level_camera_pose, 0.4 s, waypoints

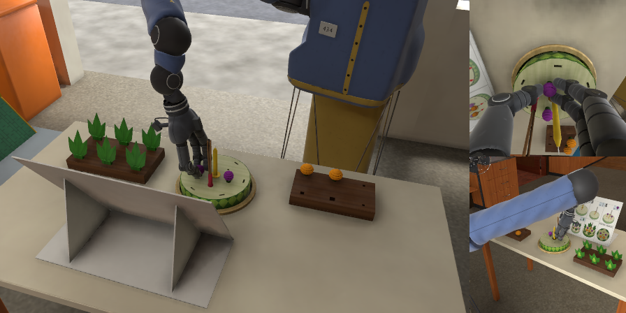R -85 669 834, 25 96 -6, 28 -1 96, 13, tips 0 -18 176, 15 19 178, -15 16 178. Base. Camera 1542, 1 60 80, 100 -2 0
R479667458525596494528499596013t500500500i500500500m500500500 B500500500

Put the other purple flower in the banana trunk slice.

R479671459525596494528499596000t500524489i500479492m500482493
